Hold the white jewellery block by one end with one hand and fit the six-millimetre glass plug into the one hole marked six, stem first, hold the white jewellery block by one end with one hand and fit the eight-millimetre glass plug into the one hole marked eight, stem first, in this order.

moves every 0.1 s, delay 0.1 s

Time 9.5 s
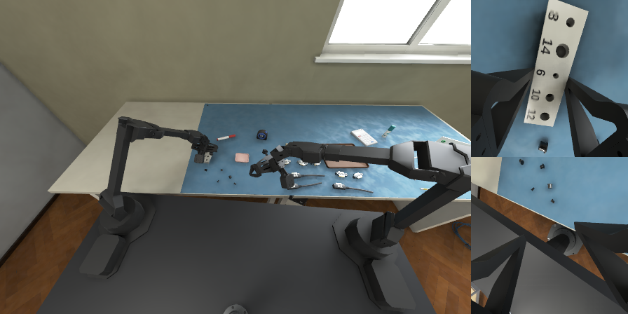C549 R522642355453587514580535549066 L456688421505597524598500480039

L516454506506497496500
L522457502506494496500
L528463498505491496500
L531470494504489497500
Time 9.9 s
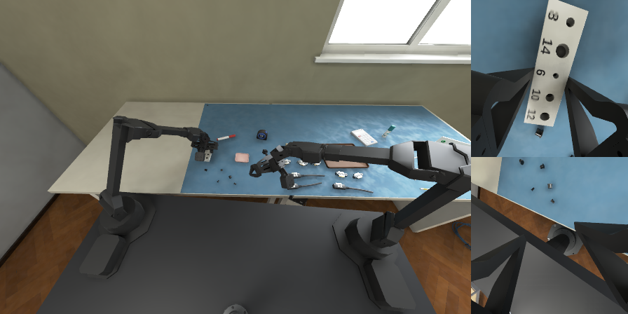C549 R522642355453587514580535549066 L458682420503597525599500485039

L533476491504487497500
L535480488503484498500
L537483485503482498500
L539486482502481499500
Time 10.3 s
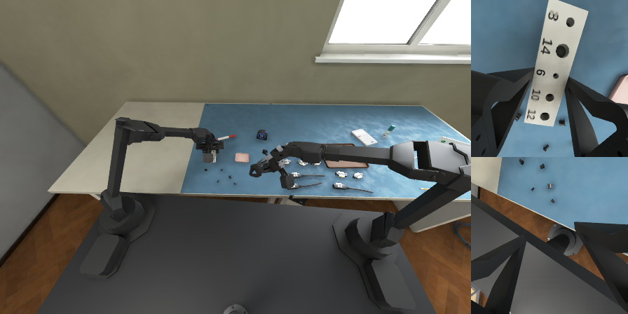C549 R522642355453587514580535549066 L466679415500597525600500502039

L540489479502480499500
L541489478502479499500
L542489478502479499500
L542490479502479498500
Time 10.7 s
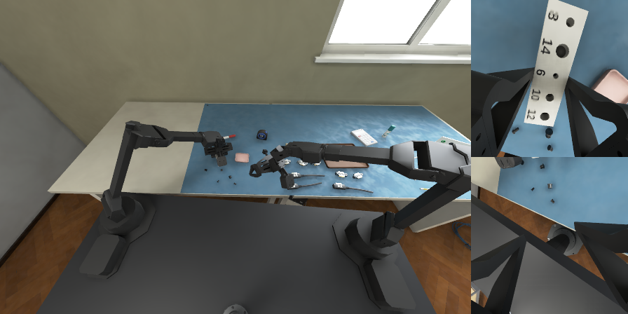C549 R522642355453587514580535549066 L476678408493597524596500527039

L541492481502479498500
L541494483502479498500
L540495484502480498500
L539496484502481498500
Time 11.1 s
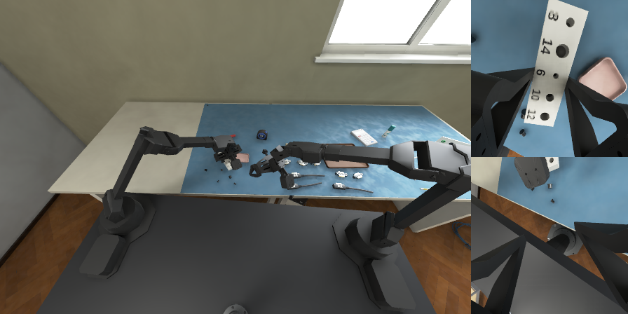C549 R522642355453587514580535549066 L487679401487597522587500550039

L536496483502483498500
L532497485502485498500
L528498488501487498500
L523499492501490497500
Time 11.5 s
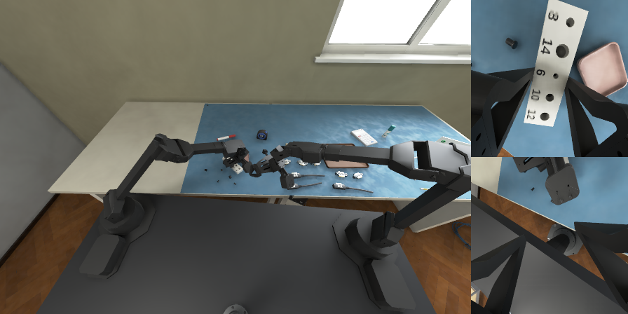C549 R522642355453587514580535549066 L496681395482596520576500565039

L519502494501492497500
L515506497
L512509498
L510506499
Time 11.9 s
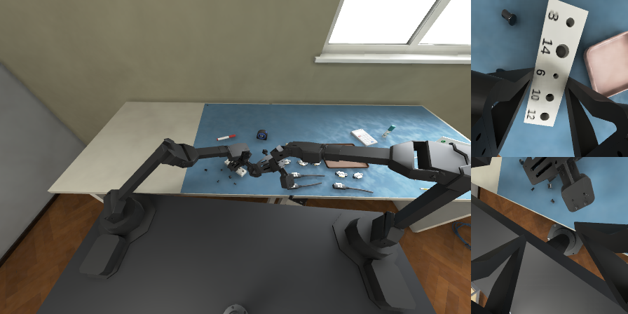C549 R522642355453587514580535549066 L500686393481596518570501572039

L509499501502500497520
hold
hold
hold
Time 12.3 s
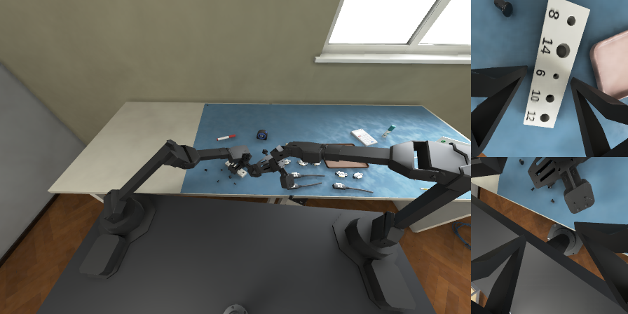C549 R522642355453587514580535549066 L500688393481597518570500572059

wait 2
R497491502501500502494 L505481503502499497500
L503472504502498496500
L499462502500495491500
L497453500498490485500
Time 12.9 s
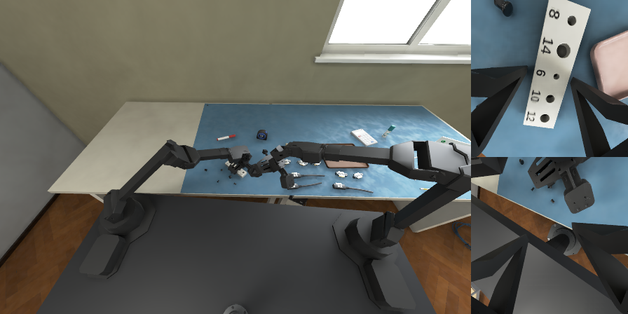C549 R522642355453587514580535549060 L500689393481596518569501572059

L496451498494482476500
R497491503 L493456497490473470461
R496494506502500502500 L491463494487466466500
R495498511502501501500 L491468493487461466500
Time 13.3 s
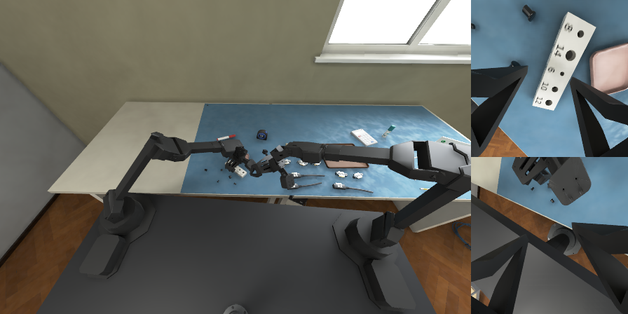C549 R522642355453587514580535549060 L498681390495600509557496582044

R493504519503501500500 L491471491487458467500
R490510527505500499500 L491473489488456469500
R487518534508499498500 L491474488489455472500
R484526539511497497500 L491476488491453474500
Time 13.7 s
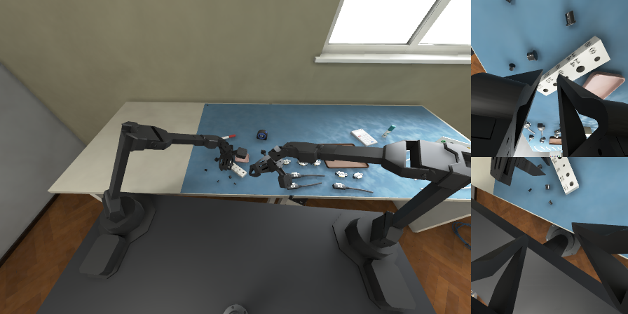C549 R521645358454588515580533549060 L493676385527596497516498599020

R482534543515494495500 L489478488494452476500
R481538545518491494500 L487481488497452479500
R483533540518490495500 L486484489503461484500
R485525533516490497500 L488486489508471489500
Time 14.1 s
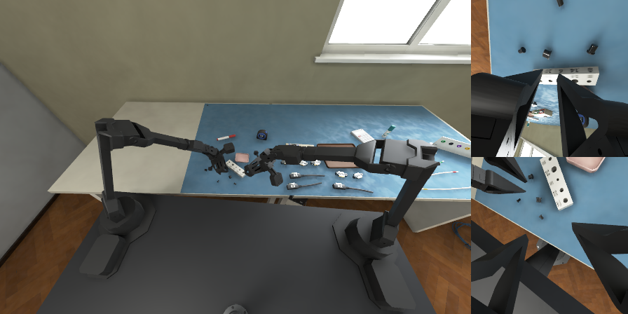C549 R517658369460589523579521557060 L489674381548587508466510593020

R487517527513491498500 L489487490512480493500
R488513524512491498500 L488489492513483495500
R489515522511492498500 L485495491515479494500
R490518520510492498500 L480503489516473493500
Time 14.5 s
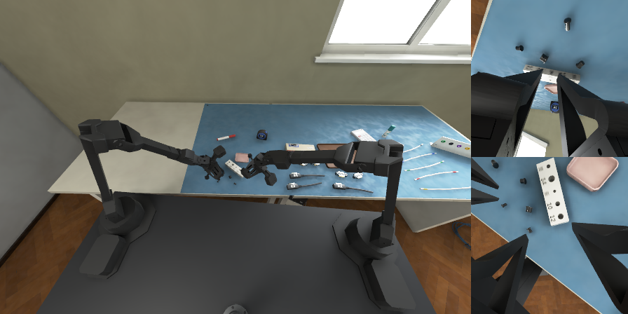C549 R514668377462587531574508567060 L484673377549582529442506581020

R491516515507494499500 L483506488516470492500
R493511511504496499500 L485510490513471494500
R494503508 L488515494508476497500
R494497507 L493514499
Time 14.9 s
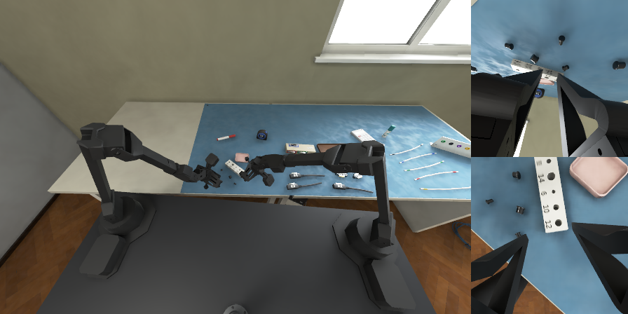C549 R513676380463587534569501573060 L478676373542573555420500560020

L497509501
hold
L504498502501499499500
hold
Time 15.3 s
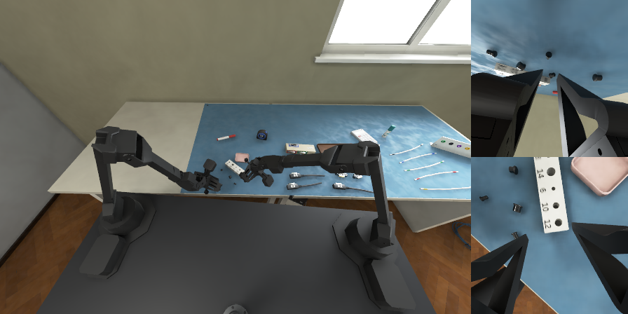C549 R513678380464587533568500573060 L475681373534571561413498550020

L506495501
hold
hold
R494495509501502504500 L507499502500501498500
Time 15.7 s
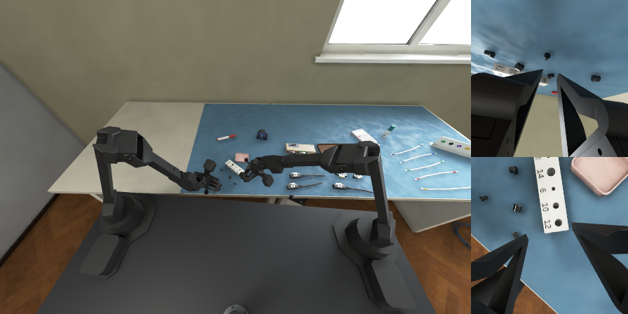C549 R513678380464587533568500573060 L475682373533572562413498549020

R493502513500504506500 L507505503499501499500
R493507516499506507500 L508509504498500499500
R495508518500507507500 L508510505498500498500
R495505517500506506500 L507509505
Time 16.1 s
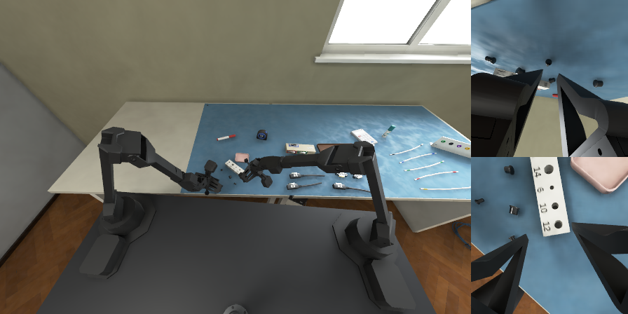C549 R512682382462587533571504570060 L476684372533573560413498550020

R494502515500505506500 L507506505499500498500
R493498512 L506503504
R494495510
R494492508502501503500
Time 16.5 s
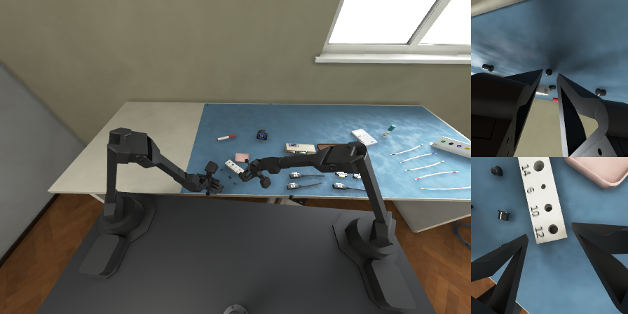C549 R512686384461586533574508567060 L476688373533574558414499550020

L505496504
hold
hold
R495490508502500502492 L506496502501498497500
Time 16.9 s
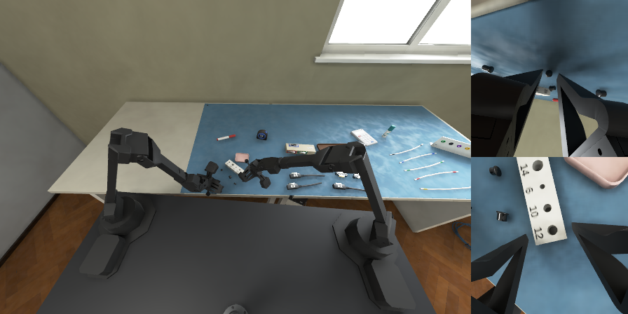C549 R512686385461586533574508567060 L476688373533574558414499550020

R495491508503500502460 L507497501501497496500
R495491508503500501460 L508497500501497496500
R496491508503500502490
R495491507502500502490
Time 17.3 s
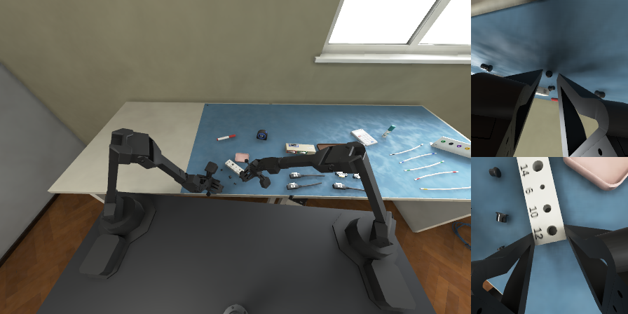C549 R512686385461586534574507567039 L476688373533573559412501548021

R495491506502500502490
L507497500501500498479
hold
hold
hold
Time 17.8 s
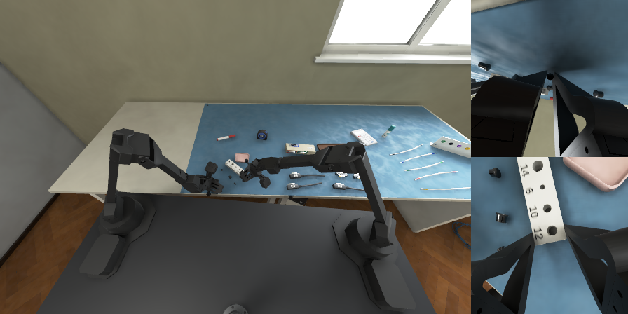C549 R512686385461586534574506567039 L476688373532573560411501547008

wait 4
L505491501501500497500
L504485504
L504478507504506498500
L506471511508514501500
L509470514514525505500
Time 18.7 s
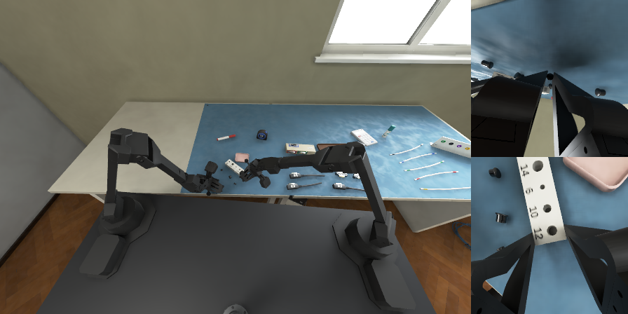C549 R512686385461586534574506567039 L477687373534572560413500549008

L513472516519534509500
L517473517522540512500
L520473519525544514500
L520475518526544514500
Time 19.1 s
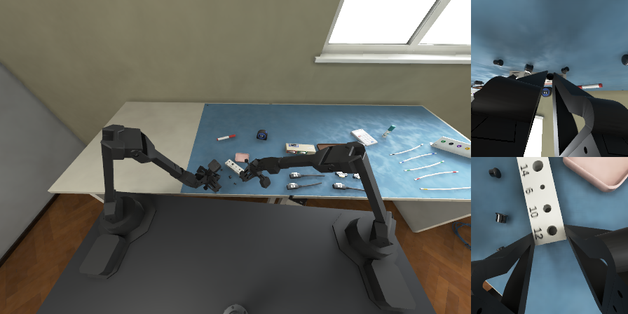C549 R512686385461586534574506567039 L480681377548567557438480575008

L520479518527545515500
L520481517529544514500
L519483517530544514500
L518485517531544514500
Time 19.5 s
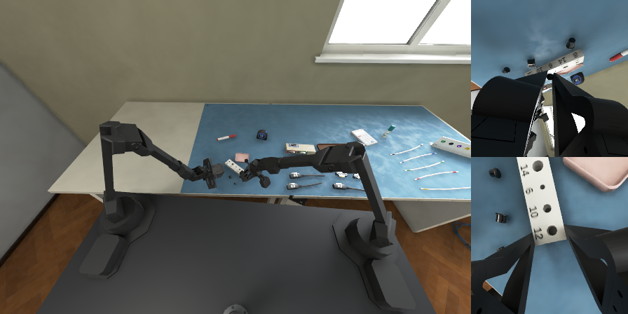C549 R512686385461586534574506567039 L484678381562562548486449585008

L518487517531543514500
L517488516532543514500
L517488515533542514500
L516489515534542513500
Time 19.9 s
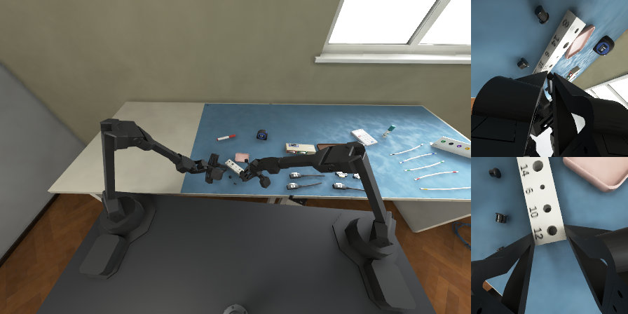C549 R512686385461586534574506567039 L489676385572560536532426559008

L516490515534541513500
L515491515535541513500
L514491515535540513500
L514491515536540512500
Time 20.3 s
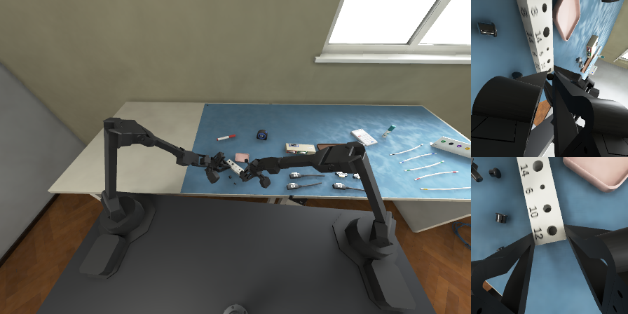C549 R512686385461586534574506567039 L493674388576561523561421509008

L513492516536540512500
L513493516537540512500
L512493515537539513500
L512494514537539513500
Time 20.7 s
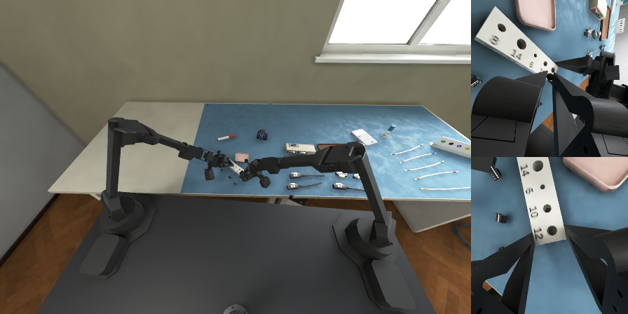C549 R512686385461586534574506567039 L496674391574565513563438453008

L512495512537539513500
L513497511536540513500
L513498510535539513500
L513499508531535512500
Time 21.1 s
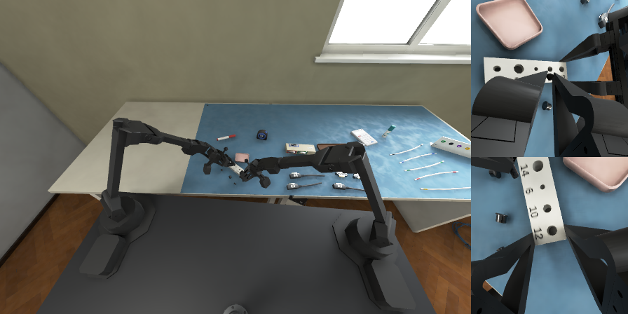C549 R512686385461586534574506567039 L499675394568573509541473413008

L511499507527530510500
L509499507519521507500
L507500506512513504500
hold
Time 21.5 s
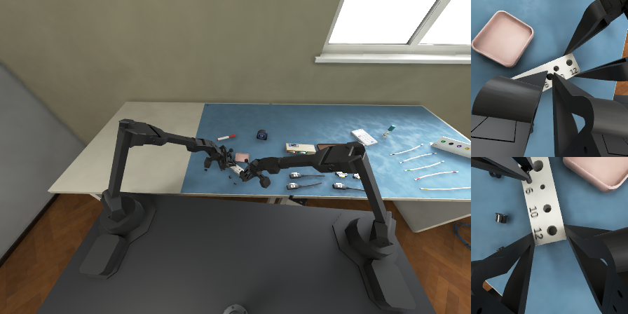C549 R512686385461586534574506567039 L500678396562578508513500401008

L507495504
hold
hold
hold
L508493505504501499500
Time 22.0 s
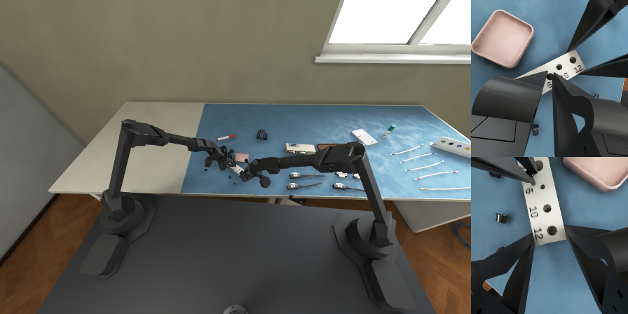C549 R512686385461586534574506567039 L500679396560579508510502401008

L510495508506501499500
L511496509507500499500
L511496508506500499500
L510494506505501499500
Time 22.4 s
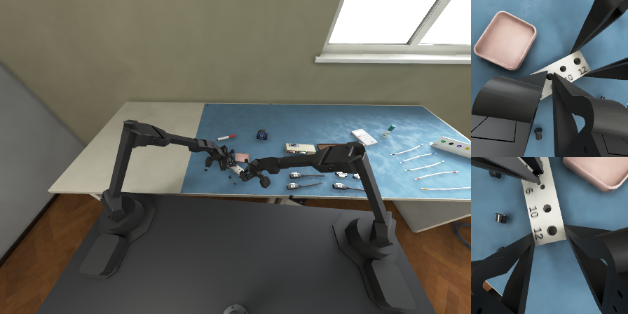C549 R512686385461586534574506567039 L501681398560580511510506401008

L509492505
hold
hold
hold
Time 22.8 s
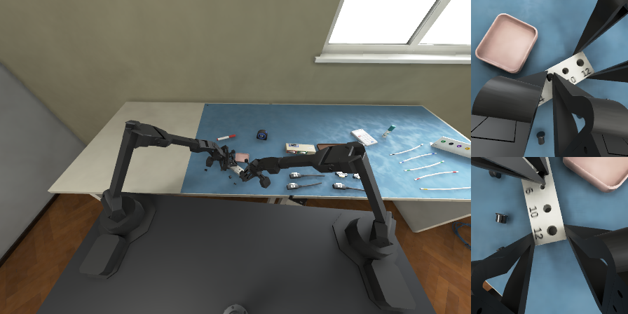C549 R512686385461586534574506567039 L502681398559580512509508401008

hold
hold
L506491502
L506492502501500499500
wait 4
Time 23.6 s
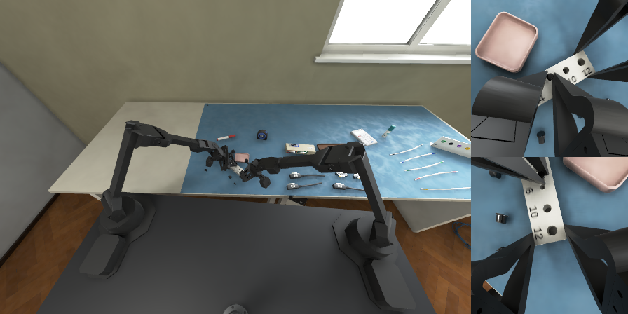C549 R512686385461586534574506567039 L501681398559580512510508401008

hold
L505493499500500498500
L503496497
L502497496500501499500
hold
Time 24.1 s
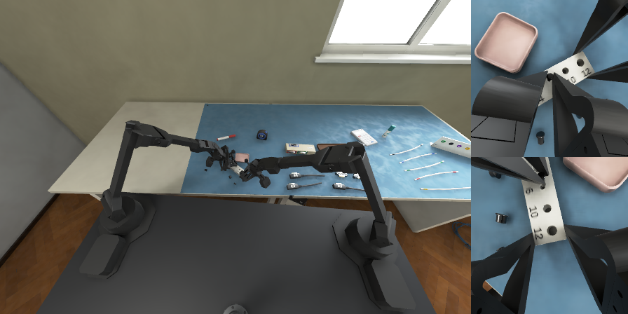C549 R512686385461586534574506567039 L501681398559580512510508401008

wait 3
L503495499
L502496499501500499500
L502497499
L502498499
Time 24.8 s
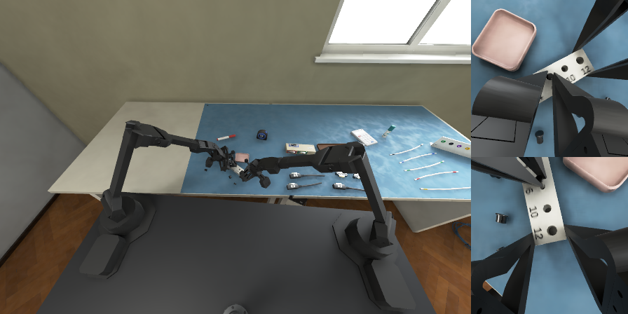C549 R512686385461586534574506567039 L501682398559580511509507401008

L502500499
L502502498
L501503498
L500504497
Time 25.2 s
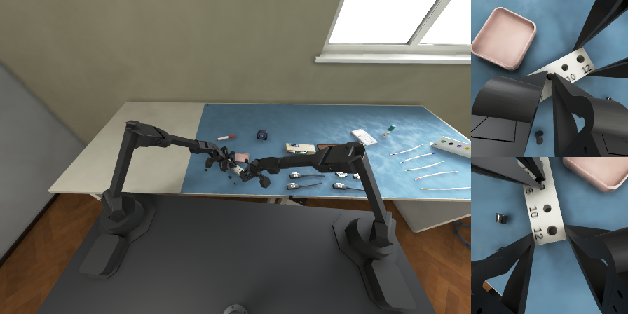C549 R512686385461586534574506567039 L501683397559580512510508401008

hold
hold
hold
L504497499501501500500
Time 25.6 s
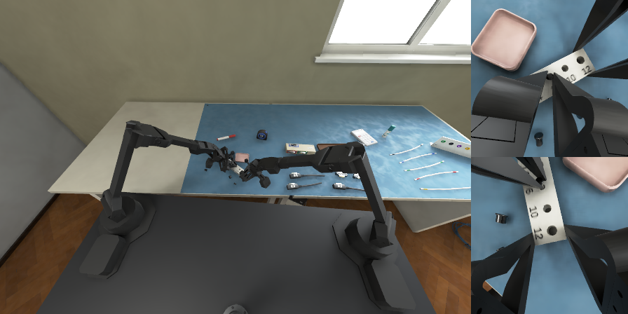C549 R512686385461586534574506567039 L501683398560579513510508401008

L507491502501501499500
L506489505501500498500
L505488507
L505488508
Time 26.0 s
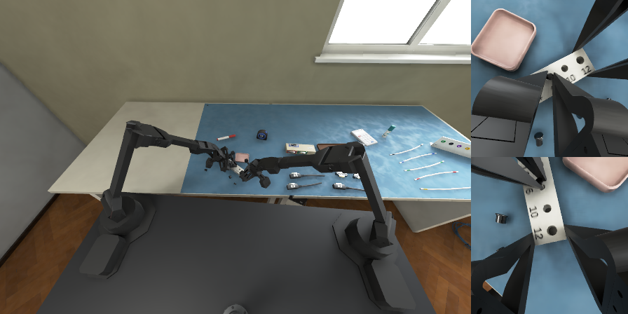C549 R512686385461586534574506567039 L501683397560579512510508401008

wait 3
L503490508
hold
hold
L502490509
L501489509
hold
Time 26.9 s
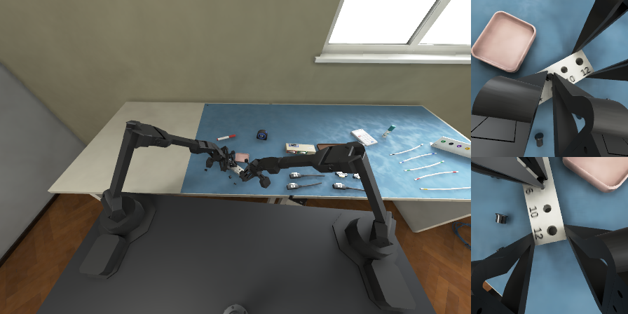C549 R512686385461586534574506567039 L501682398560579512509508401008

hold
hold
L503489507
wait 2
L503490507
L503491507
L503492507
L503494507
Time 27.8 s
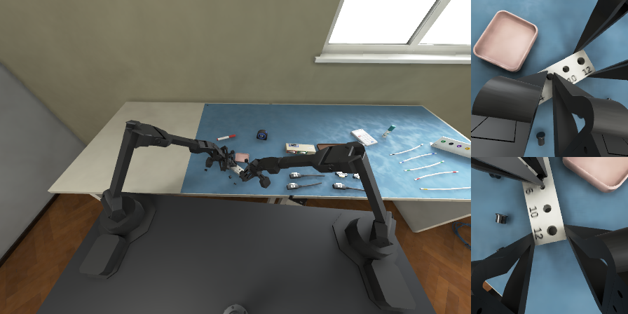C549 R512686385461586534574506567039 L501682398560579512510508401008

L500498506501499499500
L498502504
L497502503
L496502503
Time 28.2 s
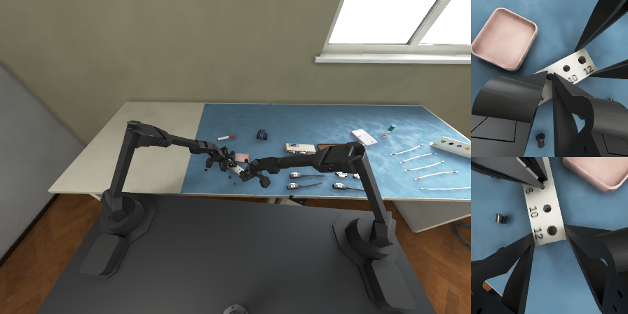C549 R512686385461586534574506567039 L501683398560579512509508401008

L497501503
hold
hold
L497499503
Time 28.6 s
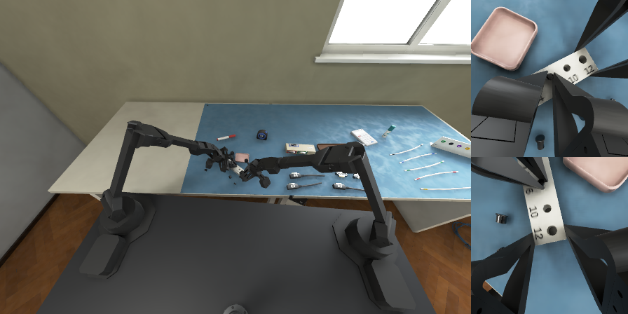C549 R512686385461586534574506567039 L501684398561578512510508401008

L498498504501499500510
L498498504501499500506
hold
hold
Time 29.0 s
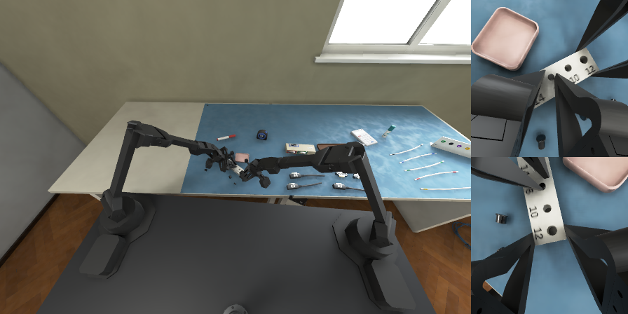C549 R512686386461586534574507567039 L501684398561578513511508401014

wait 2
L500491501501500499500
L502483499502501498500
L504471494504504498500
L505459487505509498500
L506452473506518499500
L505454458506526502509
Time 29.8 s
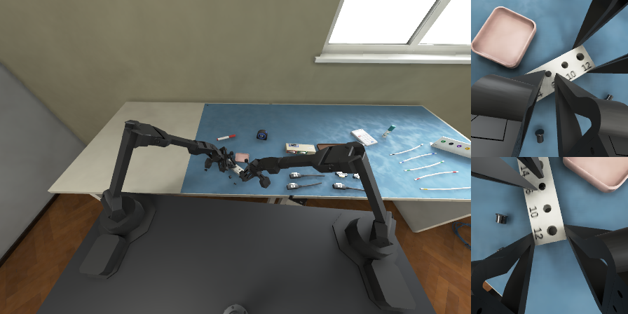C549 R512686385461586534574507567039 L500682397560579512508509401014

L503470446504533506500
L502487442503537509500
L502503450502533510500
L502511463501526509500
